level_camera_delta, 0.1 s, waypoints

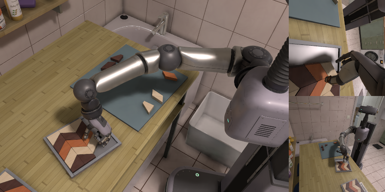R -103 781 481, -38 90 -22, 92 33 -24, 34, tips 13 7 105, 12 71 106, 6 37 56, -9 35 50. Base. Camera 1618, 6 75 66, 100 -8 0

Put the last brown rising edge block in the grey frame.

R509475519500500500507t500496500i500505500m499500505r500499504 B500500500
